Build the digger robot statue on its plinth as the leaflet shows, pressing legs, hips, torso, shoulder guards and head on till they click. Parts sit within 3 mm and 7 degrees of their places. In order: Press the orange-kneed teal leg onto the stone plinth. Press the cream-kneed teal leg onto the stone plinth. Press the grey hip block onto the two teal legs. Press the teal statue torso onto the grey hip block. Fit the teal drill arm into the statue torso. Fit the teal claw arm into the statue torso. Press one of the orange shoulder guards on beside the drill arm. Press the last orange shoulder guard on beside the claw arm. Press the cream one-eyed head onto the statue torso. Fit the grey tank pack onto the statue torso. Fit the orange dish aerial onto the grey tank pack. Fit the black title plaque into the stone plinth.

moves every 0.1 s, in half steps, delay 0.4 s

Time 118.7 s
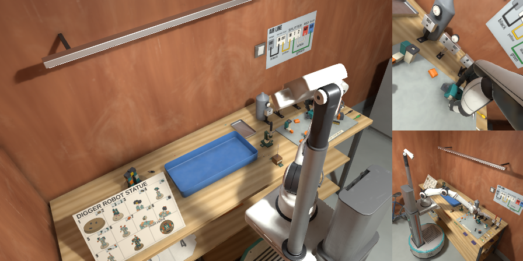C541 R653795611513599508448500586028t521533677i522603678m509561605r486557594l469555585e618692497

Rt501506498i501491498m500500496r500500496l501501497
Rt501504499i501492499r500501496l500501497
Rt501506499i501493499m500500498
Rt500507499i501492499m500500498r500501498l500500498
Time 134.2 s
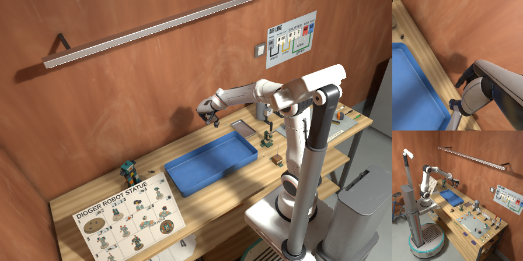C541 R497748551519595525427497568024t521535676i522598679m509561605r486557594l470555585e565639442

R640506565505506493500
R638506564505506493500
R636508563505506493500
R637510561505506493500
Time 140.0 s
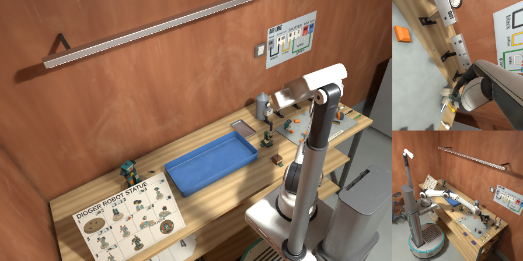C541 R673793632547583528445503584006t521546676i522586678m509561602r486557590l470555581e618704502

R498442495
R492422492m500500496r500501497l500501497
R466412483500498500500
R438412473m500501497r499502498l500501498
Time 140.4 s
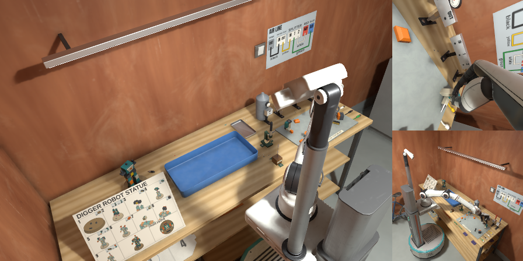C541 R673793632547583528445503584006t522547676i522586678m509561597r486557585l470557577e618703502

R414420463498496499500
R396430453497496501500m500502498r499502498l500501499
R381442447497496501500
R369450441497496501500
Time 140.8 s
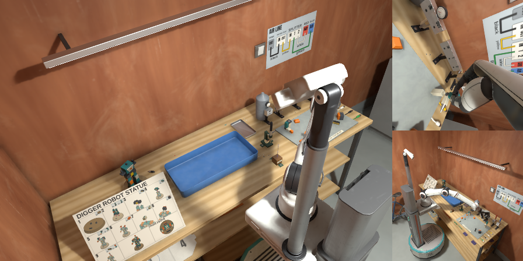C541 R670778631547583529445502583006t521547676i522586678m509562592r486558581l469558573e615692499

R361458438497494501500
R358462436497494501500
R358466436497494501500
R356472435497494501500
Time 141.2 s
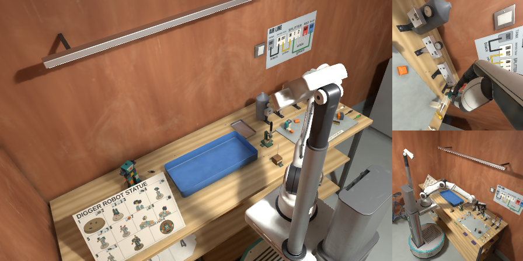C541 R649762622547583531442502582007t521547676i522586678m509564589r485560580l469560572e603668488

R356476435497494501500
R356478435497494501500
R367482440497494501500
R383486447
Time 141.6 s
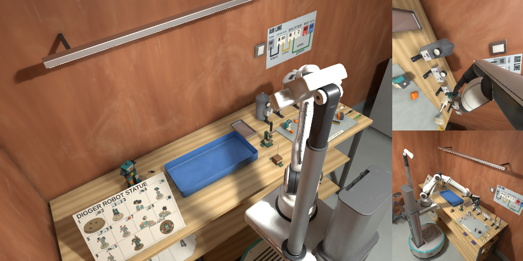C541 R619754609546582533439502579007t521547676i522586678m509564589r485560579l469560572e589652474

R400488454499496502500
R408488460499496502500
R414490463497496501500
R416492463
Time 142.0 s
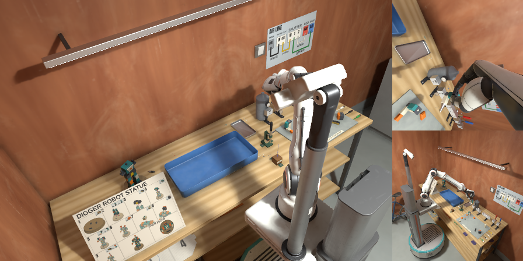C541 R588749596545582535436502577007t522547676i522586678m509564589r485560579l469560572e579644460

R414492463500496500500
R407492458
R400492454500496500500
R387494449499496502500
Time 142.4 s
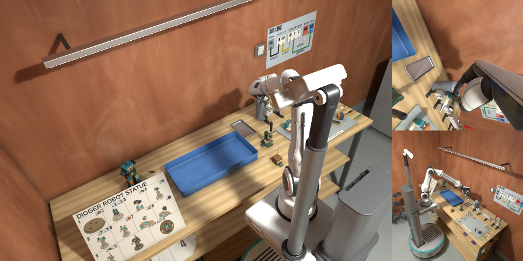C541 R568747587544582536434502575007t522547676i522586678m509564589r485560579l469560572e574641451

R372494443499494502500
R361494438500494500500
R358494436500494500500
R356496435499494502500
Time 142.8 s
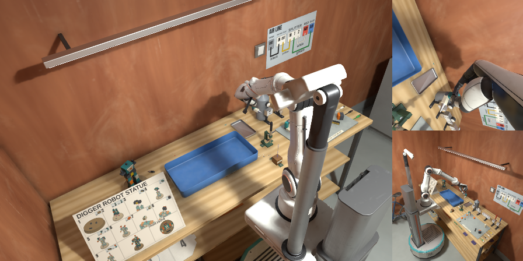C541 R548745579543582538432502573007t522547676i522586678m509564589r485560579l469560572e571639445

R360498435497494501500
R358498436497494501500
R358498436499494502500
R359500437499492502500
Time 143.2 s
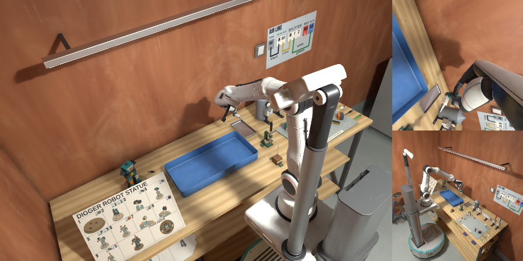C541 R519743566542581540429502570007t522547676i522586678m509564589r485560579l469560572e566639442

R359502437499492502500
R361502438500494500500
R361504438500494500500
R359504437499492502500
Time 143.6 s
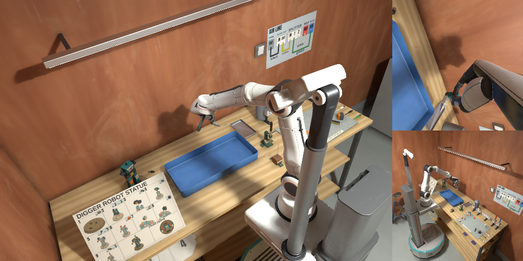C541 R487743553540581542426502568007t521547676i522586678m509564589r485560579l469560572e557641444

R362506436501492503500
R362508436501492503500
R361510438501492503500
R364512441
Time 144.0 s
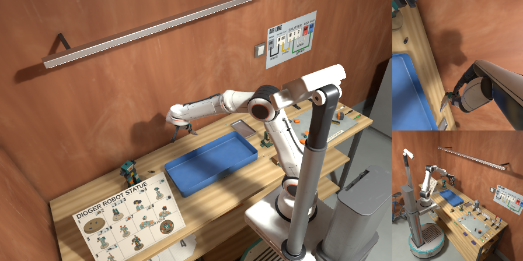C541 R456743539539581544424502564007t521547676i522586678m509564589r485560579l469560572e541647446

R374516443501494503500t500518494r500501500
R381518447502492501500
R399520456
R412524462501494503500
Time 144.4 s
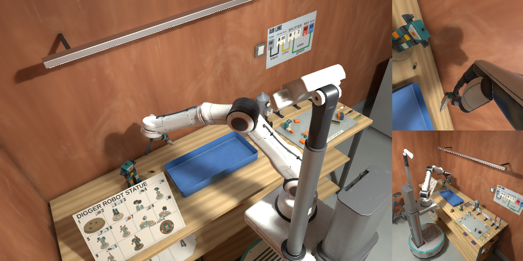C541 R424745526537581546421502561007t522547676i522586678m509564589r485560579l469560572e522658446

R431532472
R451540481501496503500t503518495
R475538492
R494524499
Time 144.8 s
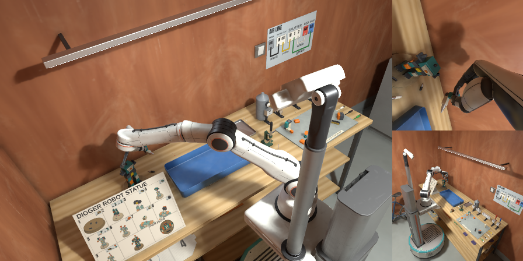C541 R398750514536580547419502558007t520547676i522586678m509564589r486561580l469560572e504678444

R503508503
hold
hold
hold
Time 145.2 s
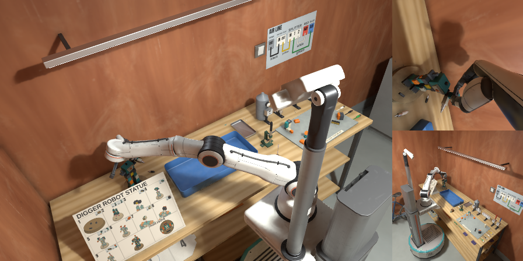C541 R386759509535580548418502557007t520546676i522586678m509564589r486561580l469560572e495695443

R503498499
hold
hold
hold
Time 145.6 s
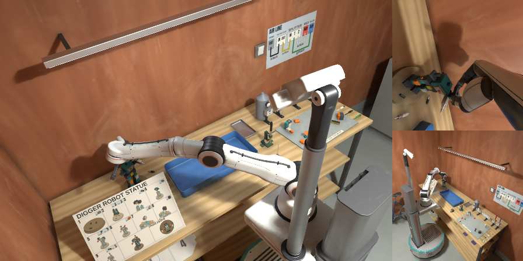C541 R386760509534581548417501556007t520546676i522586678m509564589r486561580l469560572e495695443

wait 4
R506496501
R508496501
hold
hold
R504498500
hold
R503498497502500501500
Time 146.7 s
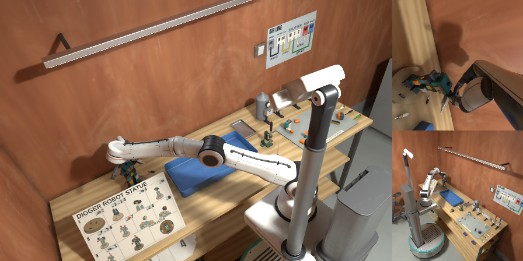C541 R386760510534581548417501556007t520546676i522586678m509564589r486561580l469560572e495694443

R500502496504500500500
R499504493504500500500
R499504493504502500500
R500502496504502500500
R500502496504500500500
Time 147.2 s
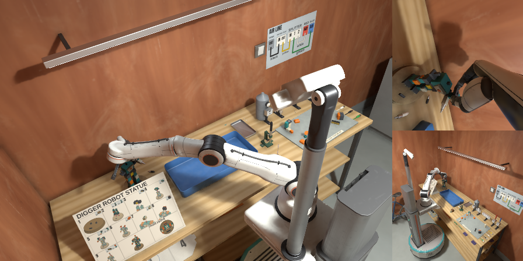C541 R386760510534580549417501556007t520546676i522586678m509564589r486561580l469560572e495693443

R502504496t503519495
R502504496
R503504499
R503506499
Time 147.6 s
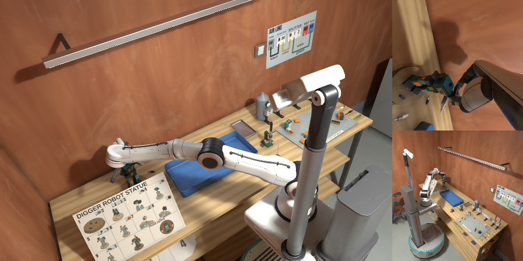C541 R385761508535579551418499557007t520546676i522586678m509564589r486561580l469560572e494696442

R504506500
R504510500
R504510500
R504514500
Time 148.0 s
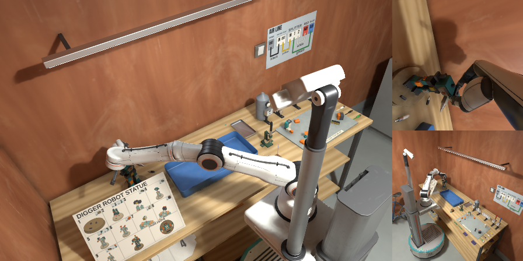C541 R385763508535578552418499557007t521546676i522586678m509564589r486561580l469560572e494697441

R504516500t505518494
R504518500
R503496499
hold
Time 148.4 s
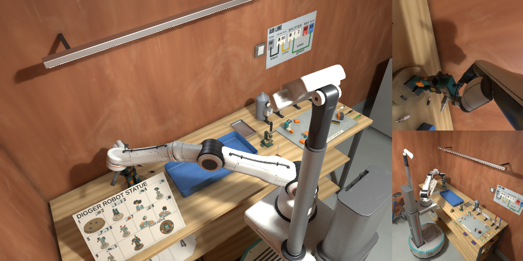C541 R385764508534578552418499557007t519547676i522586678m509564589r486561580l469560572e494697441

hold
hold
R503494499
hold
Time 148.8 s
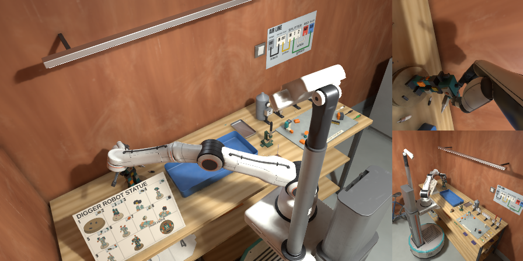C541 R385765508535578552418499557007t520546676i522586678m509564589r486561580l469560572e494698441

hold
R503498499500502500500
R503502497500504500500
R503506497
R503510497
R503512497t506519495i503482494
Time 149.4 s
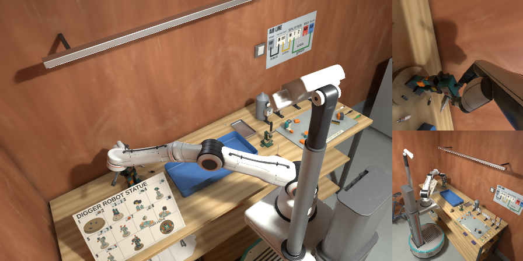C541 R385765508535578552417499556008t521546676i522585678m509564589r486561580l469560572e494697441

R503514497
hold
R503512499
hold
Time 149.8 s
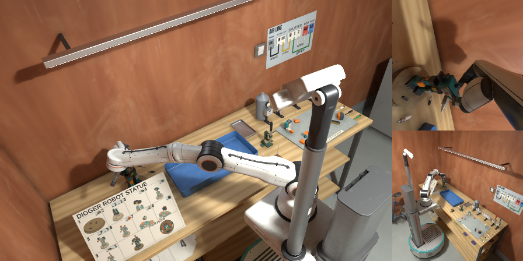C541 R385765508535578552418499558007t519546676i522585678m509564589r486561580l469560572e493699441

hold
R505508498
Rt508520494
hold
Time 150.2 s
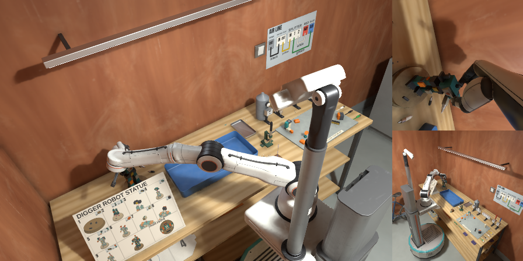C541 R385766508535578552418499558008t519546676i522585678m509564589r486561580l469560572e493699441

hold
hold
hold
hold
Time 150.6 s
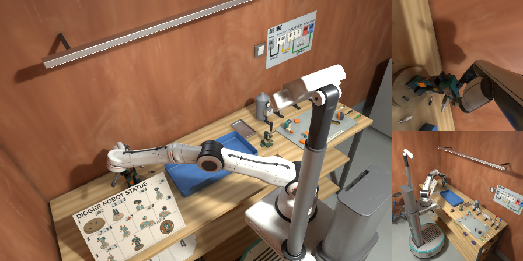C541 R385766508535578552418499557007t519546676i522586678m509564589r486561580l469560572e493699441

R504500500497502503500t507516496i502485496
R506494501493502506500t508513497i502488497
R506494502490500509500t507512497i501489497
R506494502487500510500t506510498i501490497
R506496502485502509500t505510498i501491498
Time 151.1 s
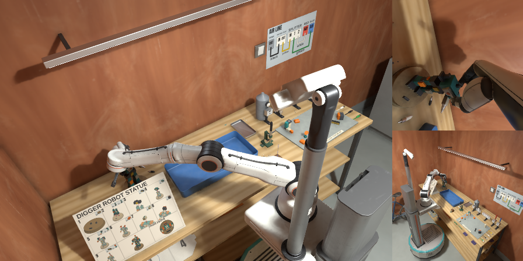C541 R385766508535578551418499558007t520546676i522586678m509564589r486561580l469560572e493699441

R506496502484502511500t504509498i501492498
R506496502486502512500t504509498
R506496502489502510500t503507498i501493498
R504498500491502507500t502507498
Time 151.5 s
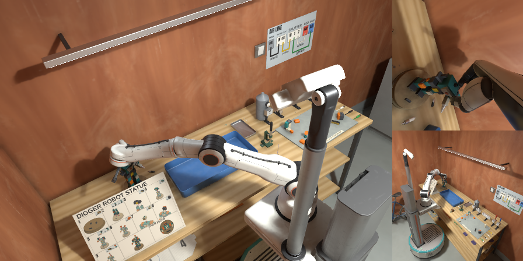C541 R385766508530584544418499557008t522546676i522586678m509564589r486561580l469560572e496693443

R504500500
R502502501497500501500
R503502499
hold
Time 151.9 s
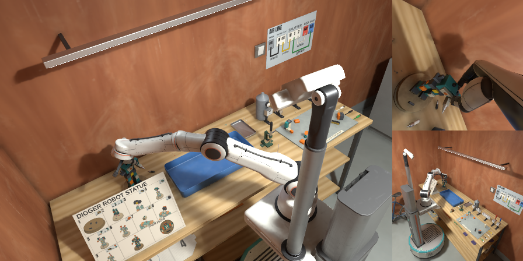C541 R385766508524590536419498558008t523546676i522587679m509564589r486561580l469560572e498688445

hold
hold
R504498500t501503499i500496499
R504494500500502500500t501500500i500499500
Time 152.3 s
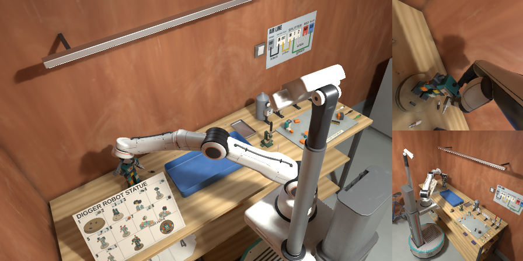C541 R385767508523591534419499558008t522545676i522586679m509564589r486561580l469560572e499687446

Rt500499500i500501500
R504494502t500498500i500501500
Rt500498500i500502500
Rt500497500i499503500
Rt500492500i499509499m500499506r500499502l501498504
R503494499t500494500r500497509l500498504
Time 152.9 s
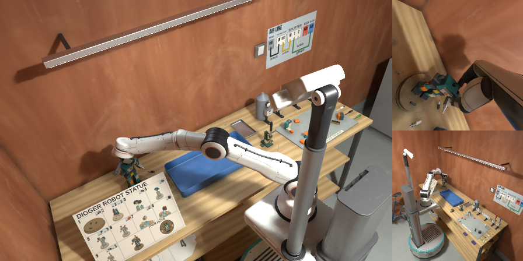C541 R385767508524591534419499559011t522544676i522588679m509564589r486561580l469560572e499687446

R503484499m499498510r500499507l501497508
R504468500t499498500m499500506r500499503l500499505
R514448504m500502505r500500503l500500504
R529434508499502502500m500500503l501500502
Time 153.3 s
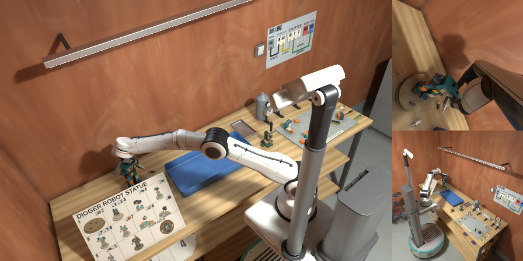C541 R385766509524591534419499559019t522538676i521595678m510563593r486560582l469558574e499687446

R558432521497502501500i500499500m500500503r500500503l501500502
R587438531497504503500m500500503r500500503l501500502
R613446542495506502500m500500503r500500503l500500502
R628454547495506502500r500499502
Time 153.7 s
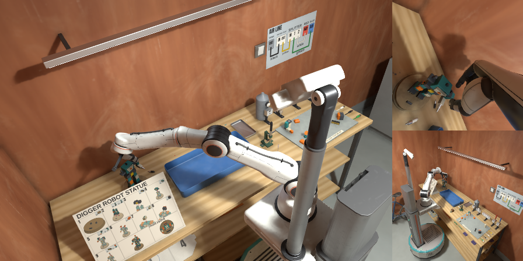C541 R387758509524591534419499559024t521535676i521599678m509563600r486558589l469557581e500684446

R634464549492508503500m500500502r500499502l501499501
R637470551493508501500l501499501
R636476552495508502500
R639480551495508502500
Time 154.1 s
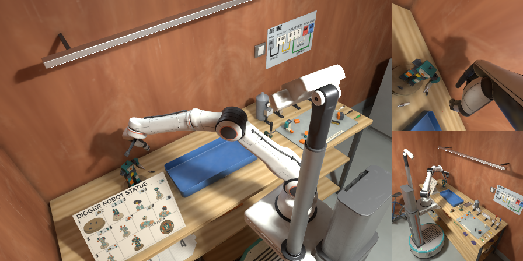C541 R407746517522592532421498561024t521535676i521598678m509562604r486558592l469556584e515665447

R641484552493508501500
R636488552493508501500
R638492553493508501500
R639492551495506502500
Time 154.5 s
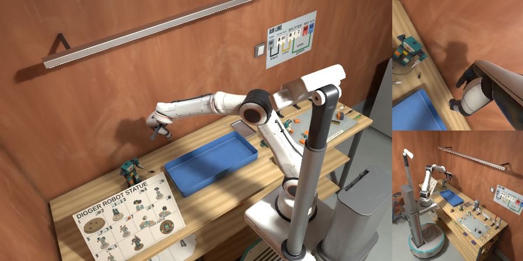C541 R436740527520594527424498565024t521535676i521598678m509562605r486557594l470555585e536649446

R641494552495506502500
R639498551495508502500
R638502553495508502500
R639502551497508503500
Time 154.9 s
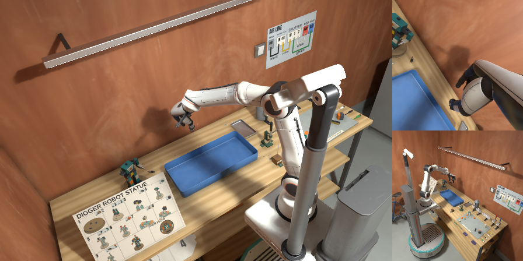C541 R466739538518596521427499569024t521535676i521598678m509562605r486557594l470555585e555642443

R637504551497508503500
R639508551495508502500
R638512553495506502500
R638514553497506503500
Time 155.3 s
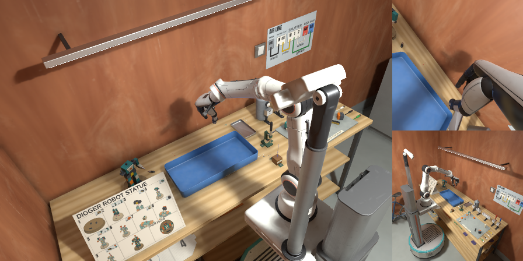C541 R496739549516597517431499572024t521535676i521598678m509562605r486557594l470555585e567639439

R637518551497506503500
R635520550497506501500
R637524551497508501500
R635528550495508502500
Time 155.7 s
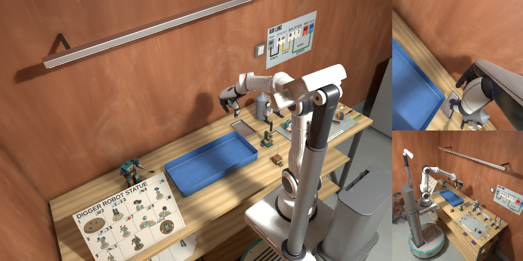C541 R526741560513598512434499575024t521535676i521598678m509562605r486557594l470555585e572638439

R634534549497506503500
R634538549497506503500
R632544546497506503500
R628550547497506501500
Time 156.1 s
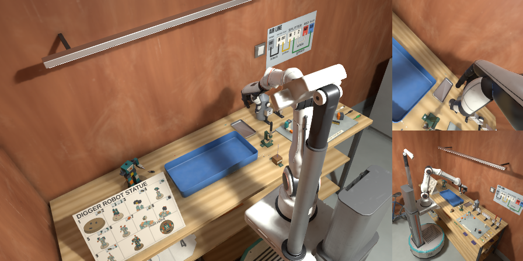C541 R555746570510599509438499579024t521535676i521598678m509562605r486557594l470555585e575639446

R621562543499506502500
R615572541499506502500
R597580533499506502500
R576582526499506502500
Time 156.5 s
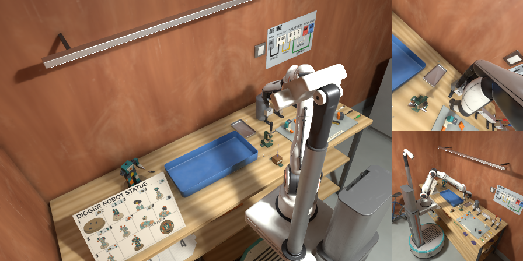C541 R584755581506600505441500581024t521535676i521598678m509562605r486557594l470555585e583645461

R546576515
R525564508
R507546503
R500526500
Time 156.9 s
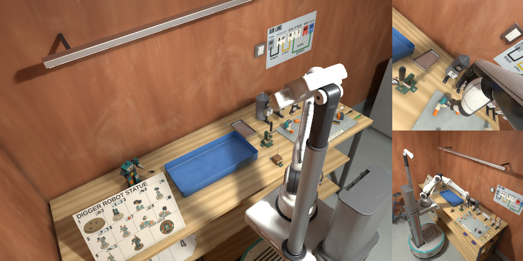C541 R607771589503600502445500583024t521535676i521598678m509562605r486557594l470555585e595655477

R496510498
hold
hold
hold
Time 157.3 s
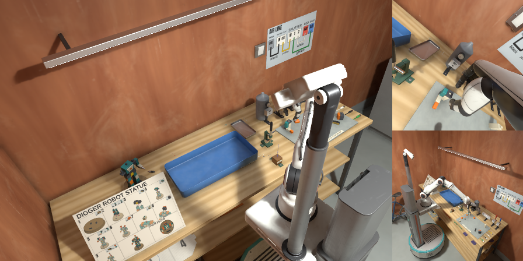C541 R613784591503600502446500584024t521535676i521598678m509562605r486557594l470555585e600663485

hold
hold
R495498496
hold
hold
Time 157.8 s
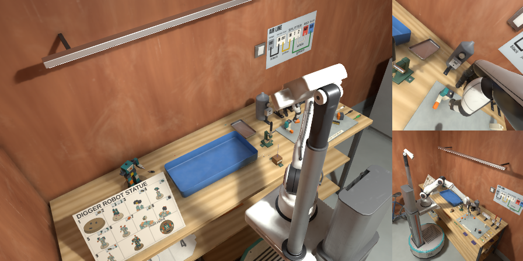C541 R612785591504600502446500584024t521535676i521598678m509562605r486557594l470555585e600664485

hold
R494508498498500499500
R491516496
R491522496498498499500
R493520497498498499500
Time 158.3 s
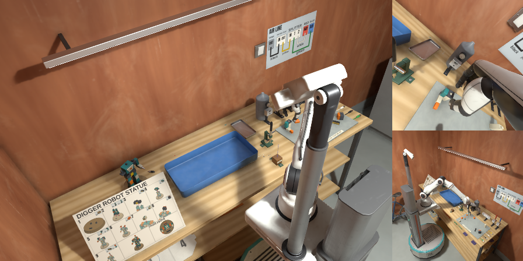C541 R612785591504600502446500584024t521535676i521598678m509562605r486557594l470555585e600663485

R495520496
R499518497t500502500i500497500
R501512498t500504500i500495500
R499506497i500495500
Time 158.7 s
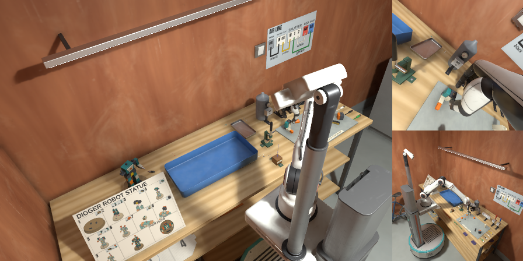C541 R611788591504600501445502584024t521535676i521598678m509562605r486557594l470555585e600665486

R499500497t500503500i500495500
Rt500503500i500495500
Ri500494500
Rt500503500i500494500
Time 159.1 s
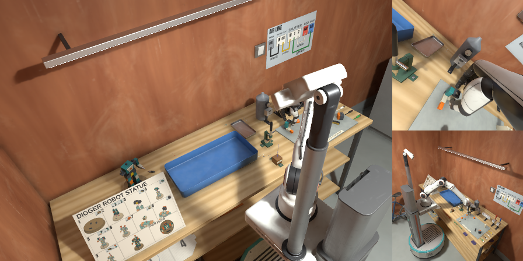C541 R610793591504600500445502583020t521537676i521596678m509562605r486557594l470555585e600667488

Rt500503500i501494500
Rt500503500i500499499
Rt500503500i500500499
Rt500504500
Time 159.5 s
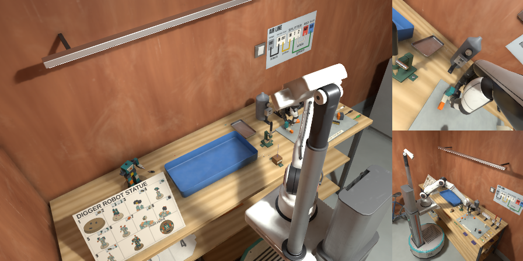C541 R610793591504600500445502583014t521541676i522589678m509562605r486557594l470555585e600667488

hold
Ri501495499
Rt501509497i502488496m500499496r500500496l500501497
Rt501516495i503481494m500499495l501500496
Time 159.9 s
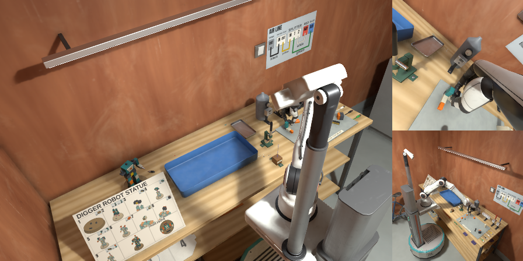C541 R610793591504600500445502583009t521545676i522588678m509562606r486557594l470555585e600667488

R499496497t502518494i503480493r500500496l501501496
R499484497i503481494m500500495r500500496l501501496
R499468497r500500496
R499446497m500500496r500501496l500501497
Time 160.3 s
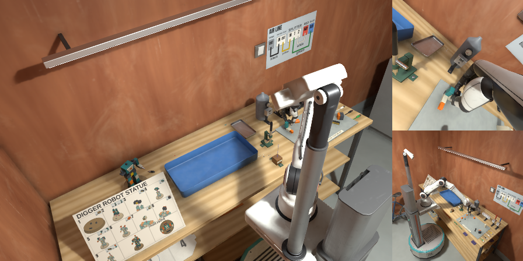C541 R610793591504600500445502583007t522546676i522587678m509562603r486557591l470556583e600667488

R499428497m500500496r500501496l500501497
R499406497
R497388497m500500496r500501496l500501497
R482376490m500500496l500501497
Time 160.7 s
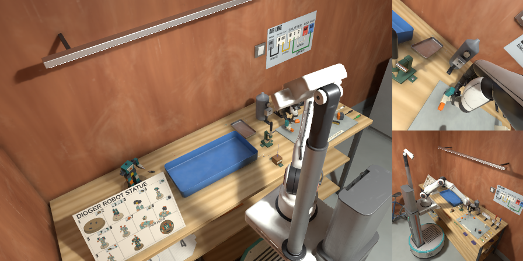C541 R610789591504600501445502583006t522547676i522586678m509562598r486557586l470557578e600665487

R461378483498498499500
R432396471497496501500m500501497r499502498l500501499
R406414459497494501500
R391432451497494501500
